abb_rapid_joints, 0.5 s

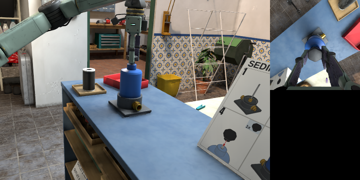R joints -9 120 82 72 -117 -106 -18, 691 -292 209, 0 0 -100, 77 64 0, 39. Torso joints 581. Base. Camera 77 -919 371, 68 66 -32, 71 -70 7
MoveAbsJ [-9.5,119.6,81.5,72.3,-116.7,-105.6,-18.5], vmax, fine, tool0;
g_MoveTo 39.2;
Set_torso [580.8];
Set_base [0.0,0.0,0.0];

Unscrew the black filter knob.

MoveAbsJ [-9.6,119.7,81.3,72.5,-116.6,-105.7,-80.2], vmax, fine, tool0;
g_MoveTo 29.5;
Set_base [-0.1,0.0,0.0];
